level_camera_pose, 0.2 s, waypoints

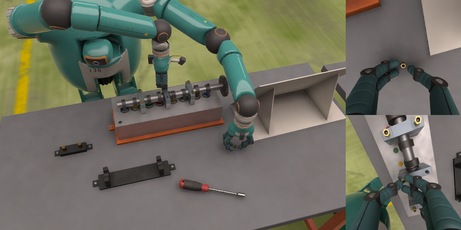R -46 817 803, 0 100 0, -4 0 -100, 0, tips 0 -9 144, 12 10 147, -12 2 144. L 229 974 624, 0 100 0, 100 0 -8, 17, tips 0 17 145, 12 -17 147, -12 -16 146. Base. Camera 991, -1 78 62, 100 1 0
R488704451500600500496500400000t500500500i500500500m500500500 L557744406500600500600500492017t500500500i500500500m500500500 B500500500

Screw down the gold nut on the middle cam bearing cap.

R489704451500600500448500414000t500506498i500490496 Lt500500501m500499500
